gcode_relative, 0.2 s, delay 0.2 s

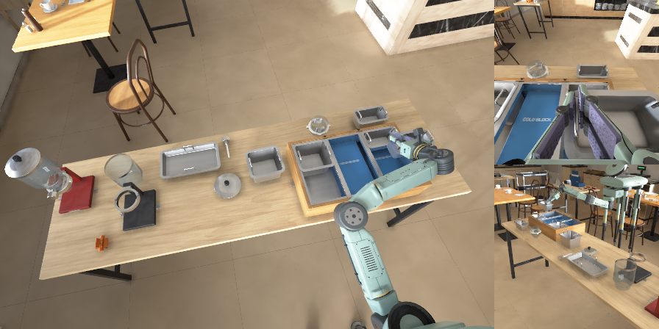R 865 -292 264, 82 0 -57, 0 -100 1, 5. Base. Camera 360 387 1194, 49 -3 -87, -19 -98 -7

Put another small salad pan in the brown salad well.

G91 G1 X2.5 Y5.9 Z-32.5 A-0.1 B-0.1 C-0.2 S0.0
